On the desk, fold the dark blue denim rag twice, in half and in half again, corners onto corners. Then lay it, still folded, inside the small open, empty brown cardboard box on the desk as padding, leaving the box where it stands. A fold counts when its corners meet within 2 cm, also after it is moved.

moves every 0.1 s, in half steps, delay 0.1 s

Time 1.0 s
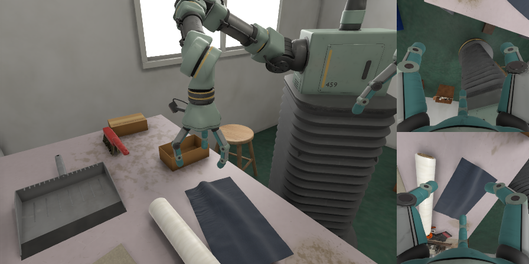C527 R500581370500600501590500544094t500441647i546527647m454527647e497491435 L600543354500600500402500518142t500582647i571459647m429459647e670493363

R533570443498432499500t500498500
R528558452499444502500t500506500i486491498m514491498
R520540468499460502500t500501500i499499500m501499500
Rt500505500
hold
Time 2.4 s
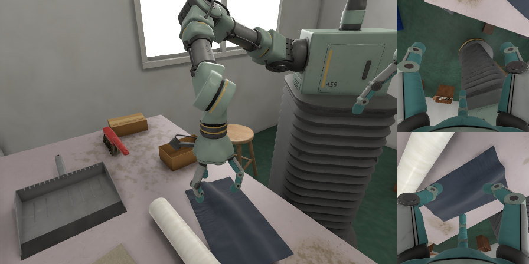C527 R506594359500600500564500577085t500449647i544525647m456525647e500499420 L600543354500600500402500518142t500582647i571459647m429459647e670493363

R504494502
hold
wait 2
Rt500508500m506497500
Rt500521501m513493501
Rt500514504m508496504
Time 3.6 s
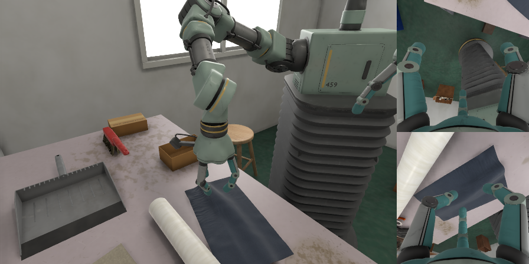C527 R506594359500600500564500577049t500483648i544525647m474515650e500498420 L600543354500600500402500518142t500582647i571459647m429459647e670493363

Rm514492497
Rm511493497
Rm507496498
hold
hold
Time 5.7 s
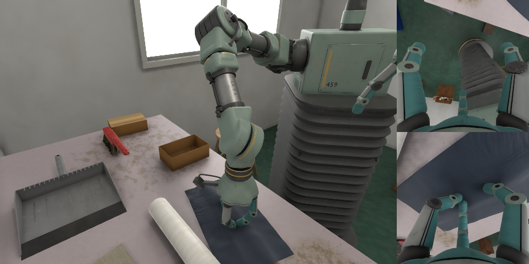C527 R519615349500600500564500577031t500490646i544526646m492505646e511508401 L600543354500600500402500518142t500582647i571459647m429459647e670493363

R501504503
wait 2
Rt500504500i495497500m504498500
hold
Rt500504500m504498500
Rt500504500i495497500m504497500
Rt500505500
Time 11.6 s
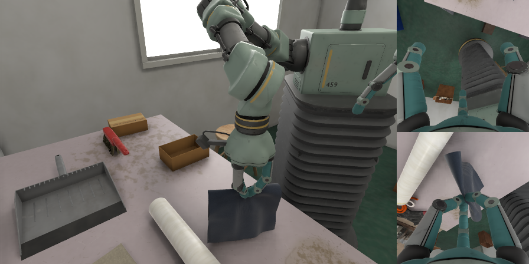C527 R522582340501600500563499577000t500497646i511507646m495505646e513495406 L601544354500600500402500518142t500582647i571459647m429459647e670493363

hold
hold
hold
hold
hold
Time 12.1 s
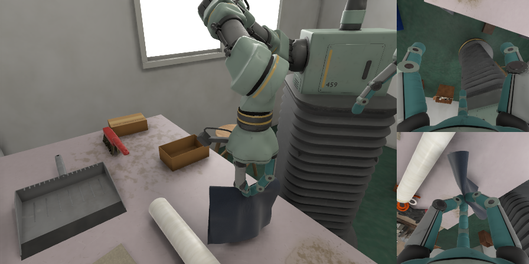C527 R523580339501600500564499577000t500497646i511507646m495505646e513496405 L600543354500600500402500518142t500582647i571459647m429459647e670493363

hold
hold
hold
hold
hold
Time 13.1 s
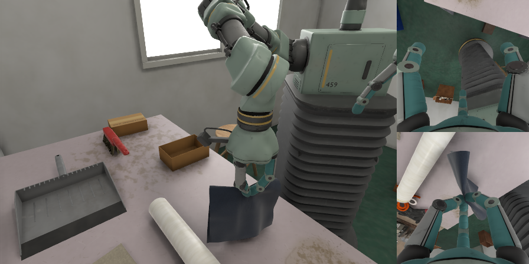C527 R523580339501600500564499577000t500497646i511507646m495505646e513496405 L600543354500600500402500518142t500582647i571459647m429459647e670493363

hold
hold
hold
hold
hold
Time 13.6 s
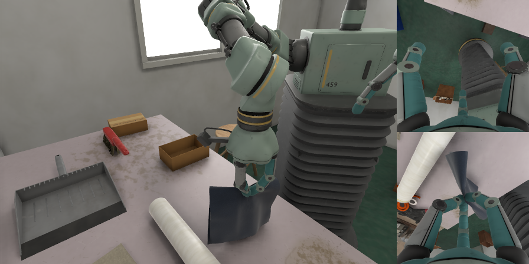C527 R523580339501600500564499577000t500497646i511507646m495505646e513496405 L600543354500600500402500518142t500582647i571459647m429459647e670493363

hold
hold
hold
hold
hold
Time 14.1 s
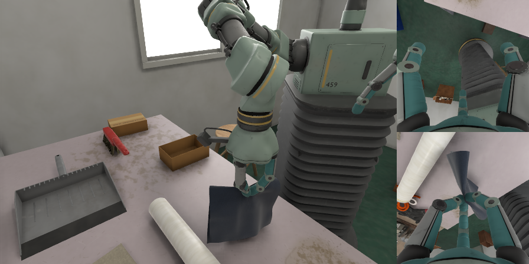C527 R523580339501600500564499577000t500497646i511507646m495505646e513496405 L600543354500600500402500518142t500582647i571459647m429459647e670493363

hold
hold
R496504521
R488514541
R480524564
R473532578
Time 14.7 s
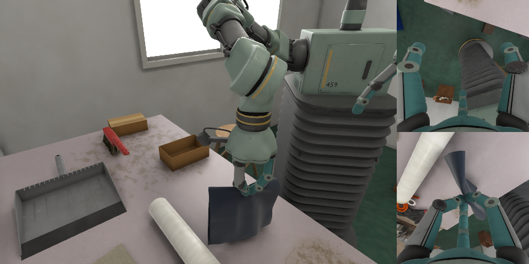C527 R522581341501600500564499577000t500497646i511507646m495505646e512495407 L601544354500600500402500518142t500582647i571459647m429459647e670493363

R471540586
R471544586
R474552583e453524550
R476556580e455532547
R476562575
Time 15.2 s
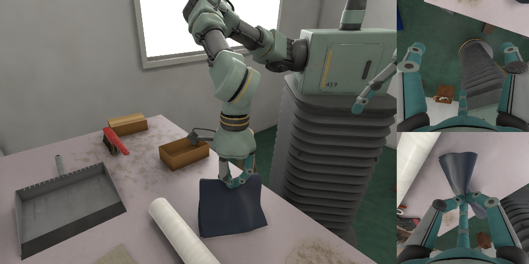C527 R516589356501600500564500577000t500497646i511507646m495505646e503496418 L600543354500600500402500518142t500582647i571459647m429459647e670493363

R477566573
R477570569
R481572564
R484568555
R487560545
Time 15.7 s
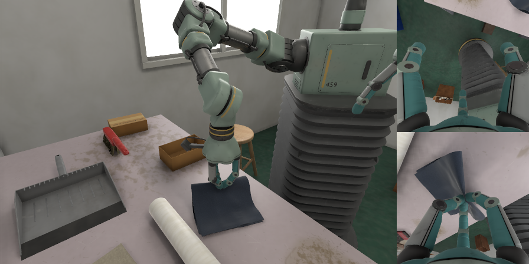C527 R511603370501600500564499577000t500497646i511507646m495505646e495503426 L600543354500600500402500518142t500582647i571459647m429459647e670493363

R491548531
R495536524
hold
R500508509
hold
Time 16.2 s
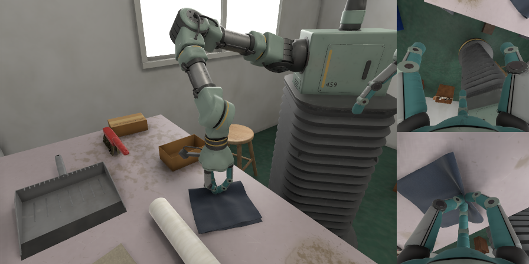C527 R509612376501600500564499577000t500497646i511507646m495505646e492508428 L600543354500600500402500518142t500582647i571459647m429459647e670493363

hold
hold
Rt500516489i478487483m522485482
Rt500493500i509505499m496500500
Rt500494500i513507502
Ri514509503
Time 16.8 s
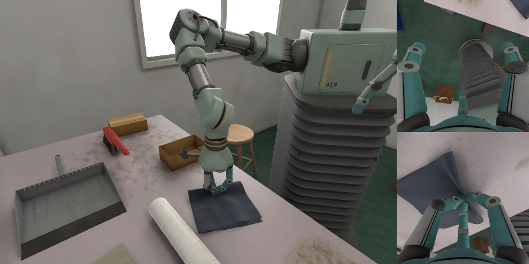C527 R509613376501600500564499577003t500493646i513507645m494505646e492508428 L600543354500600500402500518142t500582647i571459647m429459647e670493363

Ri516510503
Ri515509501
Ri515509500
Ri515509499
Ri515509498
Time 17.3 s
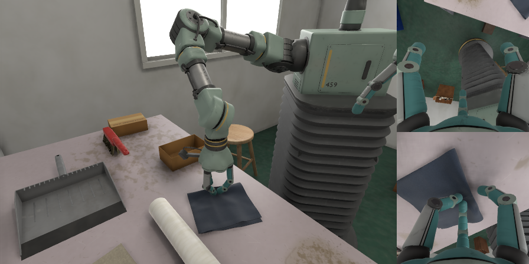C527 R509613376501600500564499577025t500490646i537521649m491505646e492508428 L600543354500600500402500518142t500582647i571459647m429459647e670493363

Ri513507498
hold
hold
hold
R502464501
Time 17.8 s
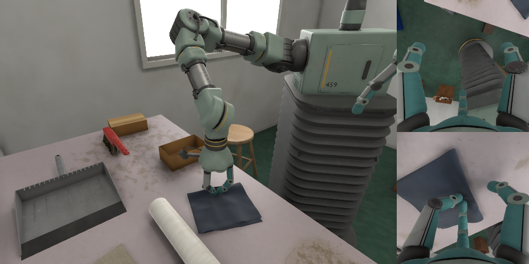C527 R509613376501600500564499577036t500490646i551529647m491505646e492508428 L600543354500600500402500518142t500582647i571459647m429459647e670493363

R503434499499506502500
R504422496499530502500
R507430495500560500500
R507446490500588500500
R508456488500604500500e505486498
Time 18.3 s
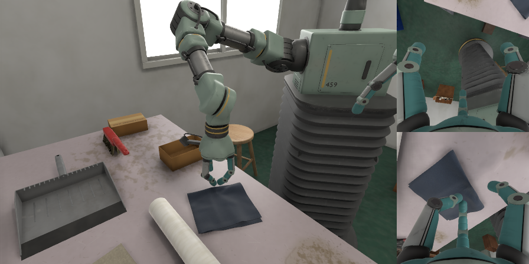C527 R509603376500600499576500565037t500490646i552530646m491505646e493503431 L601543354500600500402500518142t500582647i571459647m429459647e670493363

R507462486500612500500
R507466486501614498500
R507466486501616498500
R509466487500616500500
R509466487500616500500
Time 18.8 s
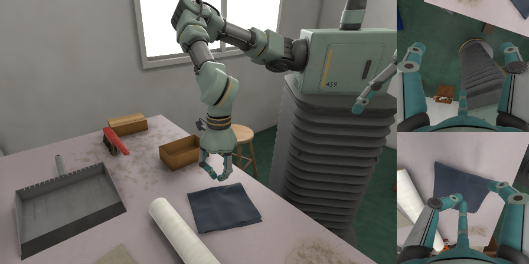C527 R510596372501600500600499495037t500490646i552530646m491505646e494500431 L600544354500600500402500518142t500582647i571459647m429459647e670493363

R509466487500612500500
R506470487500598500500e510492489
R507476490501580498500
R505484494500552500500
R504490497
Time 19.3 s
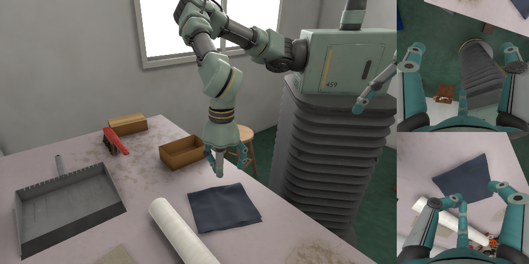C527 R511591370500600500575499434037t500490646i552530646m491505646e496497430 L600544354500600500402500518142t500582647i571459647m429459647e670493363

hold
hold
hold
hold
R492524498500504500500
R481554493502510501500
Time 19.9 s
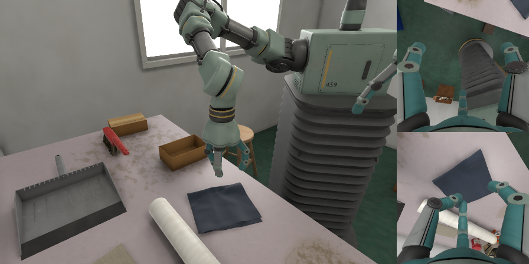C527 R511590369500600499570499428037t500490646i552530646m491505646e496496430 L600543354500600500402500518142t500582647i571459647m429459647e670493363

R468586488501518503500
R462602486501520503500
R470594489499516502500
R480576495499510502500
R492558498
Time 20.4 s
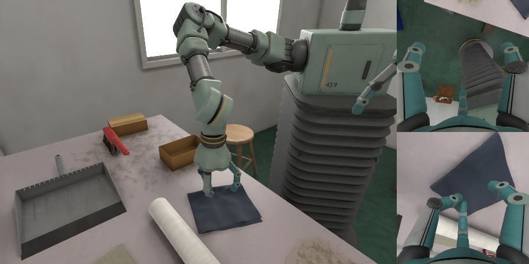C527 R505607367499600500562501422037t500490646i552530646m491505646e496505424 L600544354500600500402500518142t500582647i571459647m429459647e670493363

R497546501
R501536503
R501526503
R502514501
hold
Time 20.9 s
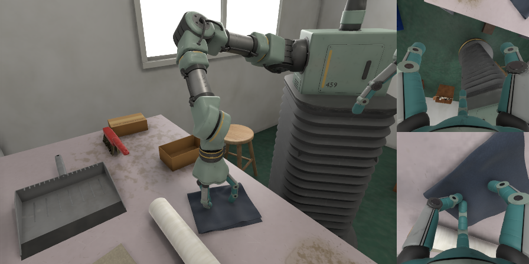C527 R504615366499600500561501421036t500491646i552529646m491505646e496510420 L601543354500600500402500518142t500582647i571459647m429459647e670493363

hold
hold
Rt500503500i495498500m503499500
Rt500504501i494498501m503498501
Rm503498501
Rt500499500i494498500m504498500
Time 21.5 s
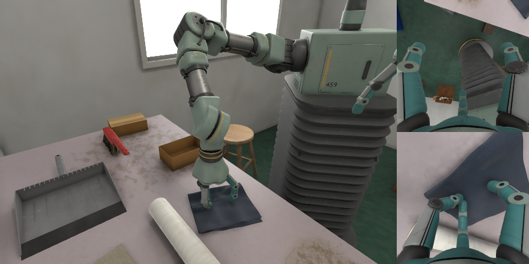C527 R504615366499600500561500421033t500492647i551528646m493504646e496510420 L601543354500600500402500518142t500582647i571459647m429459647e670493363

Ri495498500m505497499
Ri496498500m501499499
Ri495497501
Ri495497500
hold
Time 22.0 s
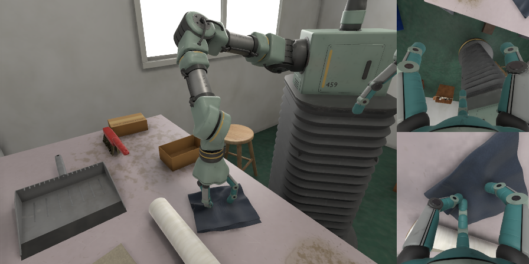C527 R505615366499600500561500421029t500491647i547527646m495503646e496510420 L601543354500600500402500518142t500582647i571459647m429459647e670493363

hold
Ri495497500
hold
hold
Ri495497500
hold
hold
Ri495497501
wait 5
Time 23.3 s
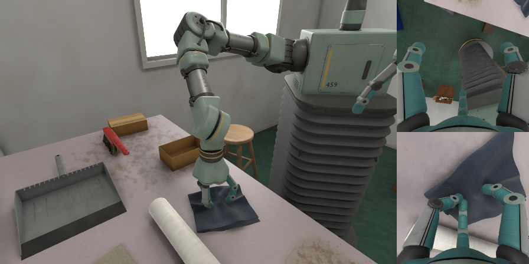C527 R505615366500600500561500421026t500491646i542524646m495503646e496511420 L601543354500600500402500518142t500582647i571459647m429459647e670493363

Rt500505497i492495499m507496496
Rt500517490i475486494m521488484
Rt500527481i461477484m531482469
Rt500529479i463478482m532479465
Rt500527481i477487488m529475467
Rt500527481m529475468
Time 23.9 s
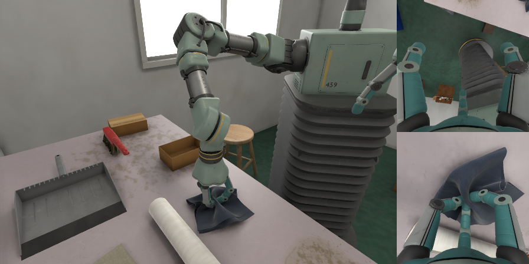C527 R504616366499600500561500421005t500498643i519511640m503507643e496511420 L600544354500600500402500518142t500582647i571459647m429459647e670493363

hold
R503500504t500528480i478488488m530474466
R503492504t500528479i478487486m530474465
R503480504t500529479i477487486m531473465
R503466504t500529478m531473464
R503450504t500530477i476487485e497482514
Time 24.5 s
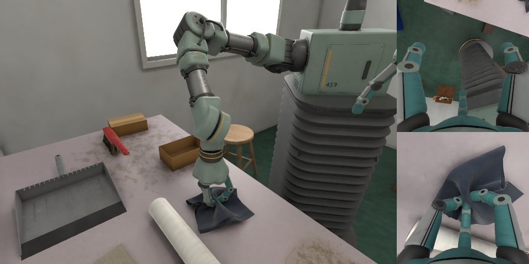C527 R504615366499600500561501421005t500498645i520511642m504507644e496510420 L600544354500600500402500518142t500582647i571459647m429459647e670493363

R504432504t500531477i475487484m530473463
R512420508502498496500
R520430514502494492500t500501499i501502503m499491499
R520456514t500513491i486493496m514482487
Rt500502499i502502503m498492499
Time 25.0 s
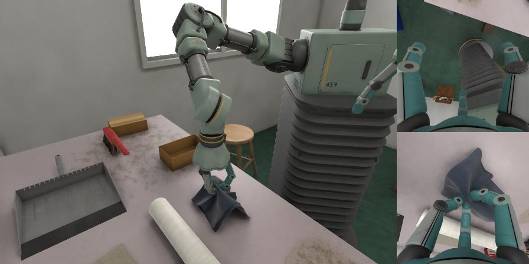C527 R505603367500600500562500421006t500498646i521511643m504507646e495504425 L600543354500600500402500518142t500582647i571459647m429459647e670493363

R508492506501498498500t500516491i488493495m514483486
Rt500527481i474486484m526477471
Rt500533474i467482475m532473460
Ri468482476
Ri468483477m531474462
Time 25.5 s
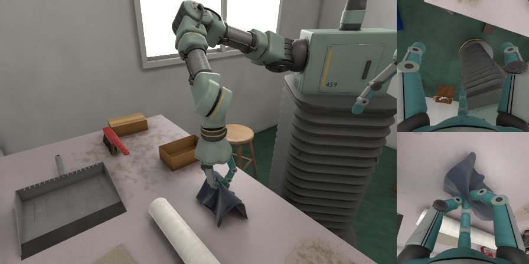C527 R507601368503600501563499423005t500498646i520510644m504506645e495503426 L600544354500600500402500518142t500582647i571459647m429459647e670493363

Rt500531475
R513492509502496496500
R528484520504486493500
R550480534505478485500
R570480548508470479500
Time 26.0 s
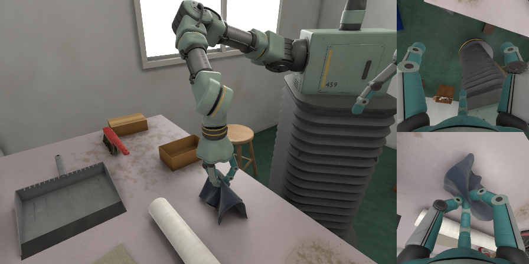C527 R509600370505600502566499425005t500498646i520509644m505505645e495503427 L600544354500600500402500518142t500582647i571459647m429459647e670493363

R583482557510466476500
R588484561511462474500
R591484565512462472500
R591484563510462471500
R583486557508464475500
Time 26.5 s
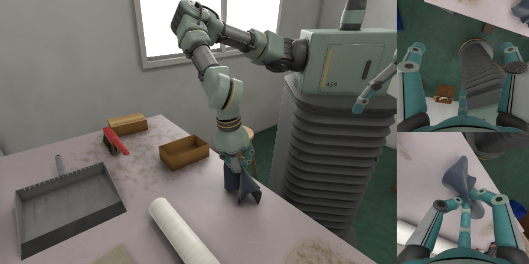C527 R525597381519597511581491442005t500498646i520509644m505505645e493502430 L600543354500600500402500518142t500582647i571459647m429459647e670493363

R570488548508470479500
R548492535507480486500
R530494521504488491500
hold
R506496505
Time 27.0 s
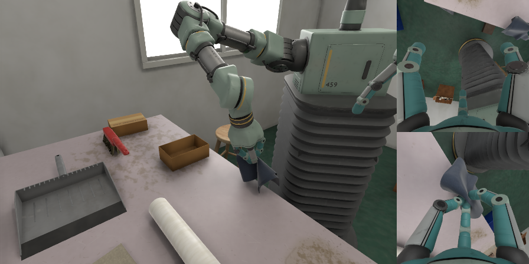C527 R536596389528594519588483455005t500498646i520509644m505505645e493503431 L600543354500600500402500518142t500582647i571459647m429459647e670493363

hold
hold
hold
hold
hold
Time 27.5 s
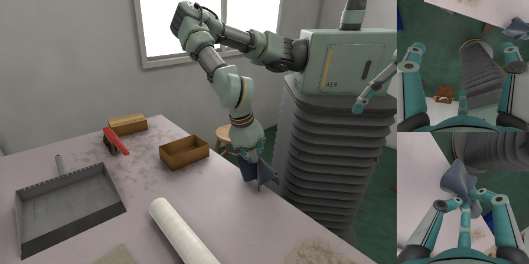C527 R536596389528594520588483456005t500498646i520509644m505505645e493503431 L600543354500600500402500518142t500582647i571459647m429459647e670493363

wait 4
R527498518501500498500e496510498
R554500536503500495500e497510496
R583502557506500492500e499510493
R596508568507500490500
R584530560507500490500
R561554544506500492500e509526460
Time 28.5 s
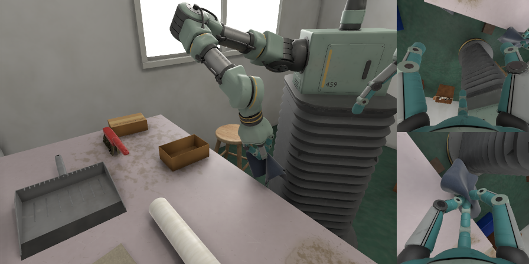C527 R546597395531592522587481455005t500498646i520509644m505505645e492504430 L600544354500600500402500518142t500582647i571459647m429459647e670493363

R522568518e511526454
R489568495e507530463
R461552474e502528479
R445534462e504514484
R435518456e507502486
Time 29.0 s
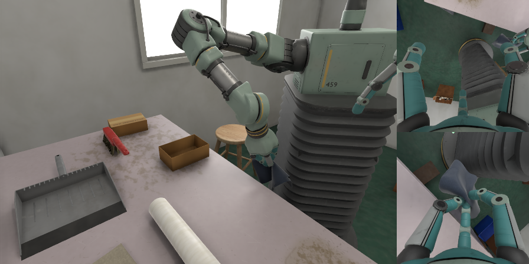C527 R551608399534591525587479455005t500498646i520509643m505505645e494509424 L600544354500600500402500518142t500582647i571459647m429459647e670493363

R430510452497500501500
R430506452495500506500
R430506452491500513500
R432504453487500518500
R432502453484500523500
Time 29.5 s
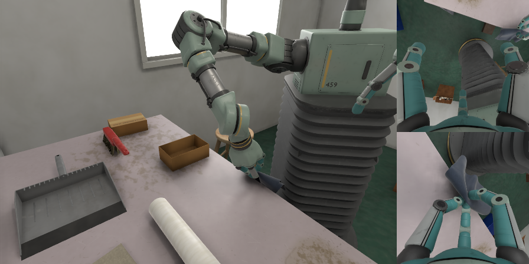C527 R537611389533592523587480455005t500498646i520509643m505505645e495509422 L600543354500600500402500518142t500582647i571459647m429459647e670493363

R434500454482500527500
R435500455479500530500
R440502459477500533500
R444502461476500535500e516478486
R453502468478500531500e513484487
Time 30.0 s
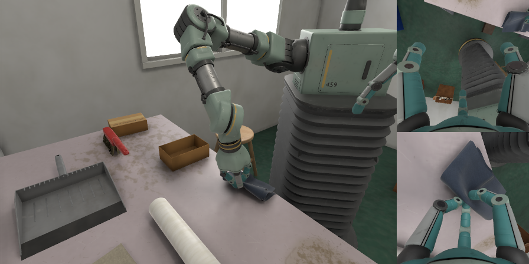C527 R524613380516598511590490457005t500498646i520509643m505505645e497506421 L600543354500600500402500518142t500582647i571459647m429459647e670493363

R463500475483500525500e509490491
R478498485488500516500e505498494
Re503502495
hold
hold
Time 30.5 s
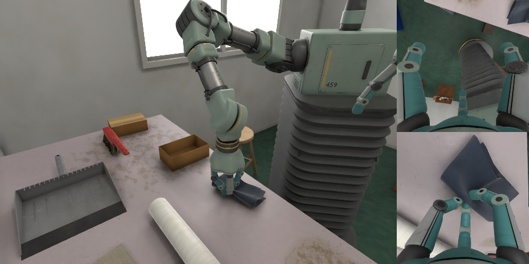C527 R516613375501600500590499457005t500498646i520509644m505505645e498503420 L600544354500600500402500518142t500582647i571459647m429459647e670493363

hold
hold
Rt500503494i503505503m501491494
Rt500489498m488499501
Rt500489499
Rt500484502m488500501
